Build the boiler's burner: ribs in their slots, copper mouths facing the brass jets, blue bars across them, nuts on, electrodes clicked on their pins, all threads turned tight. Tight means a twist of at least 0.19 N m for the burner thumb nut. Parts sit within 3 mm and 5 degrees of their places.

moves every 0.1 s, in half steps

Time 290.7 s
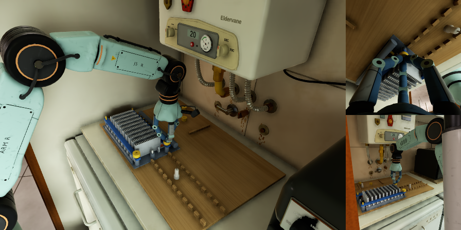C532 R497622418497600502433500425005t500490646i508506646m490505647e433535367

hold
Ri505500502m498501501
R500514498
R500504498
R500494498500494502500
R500494500502456500500t500498501i505501502m499501501
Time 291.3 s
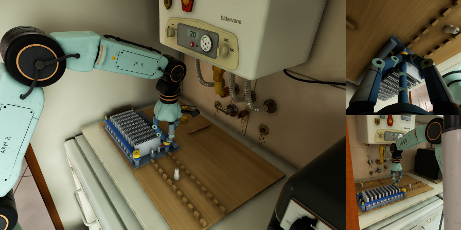C532 R498622418497600502434499425008t500488647i511505647m489505647e433535367

R500496500502414499500t500501500i501500501m502500500
R500500500503396497500t500501499i498500499m502500499
R500500500505392497500i497499498
R500500500504390499500m501500499
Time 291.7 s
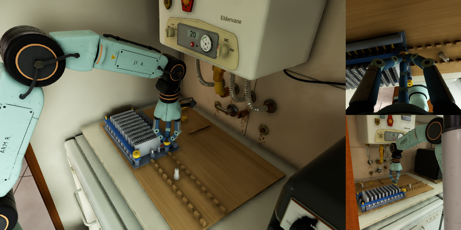C532 R498621418497600502490501401008t500489647i511506648m490505647e433535367

R500500500504390499500i498500499
R500500500504390499500i499500500
R500500500504390499500
R500500500505390497500
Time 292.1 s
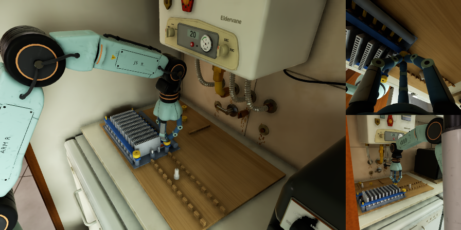C532 R497621418497600502573504432006t500489646i509505647m491505646e433535367

R502500500505390497500
R500500500502392499500
R500502500502392499500
R500500500504390499500
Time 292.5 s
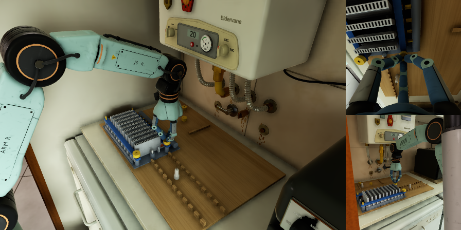C532 R498621418497600501600503496006t500489646i509505647m491505646e433535367

R500500500504390499500
R500500500505390497500
R500500500505392497500
R500500500504392499500
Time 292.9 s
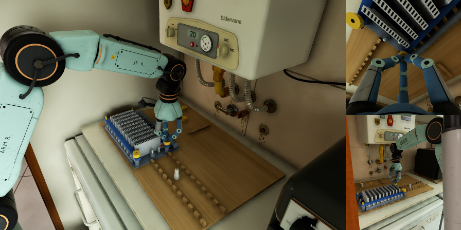C532 R498621418497600502571500571006t500489646i509505647m491505646e433535367

R500500500502390499500
R500500500503392497500
R500500500505390497500
R500500500504390499500
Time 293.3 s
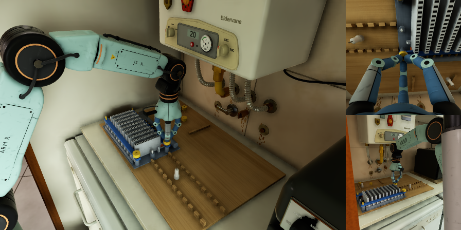C532 R498621418497600502486498599006t500489646i509505647m491505646e433535367

R500502500502390499500
R500502500502392499500
R500500500504392499500
R500498500505392497500
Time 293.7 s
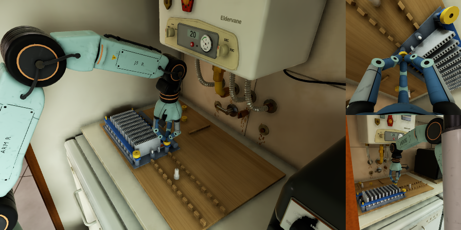C532 R498621418497600502418496558006t500489646i509505647m491505646e433535367

R500500500505390497500
R500500500504390499500
R500502500504398499500
R500512500502436499500
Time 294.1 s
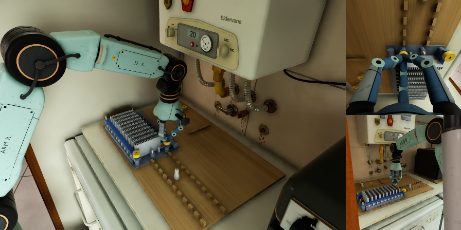C532 R498621418497600502402497481006t500489646i509505647m491505646e433535367

R500520500500484498500
R500516500498542500500
R500516500497586503500t500500501
R500516500497606503500
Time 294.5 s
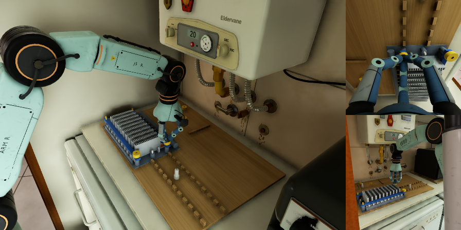C532 R498622418498600502400498503005t500490646i509506646m491506646e433535367

R498516500495612503500
R498516501495614505500
R498516501497614505500t500499501
R498516501497612503500
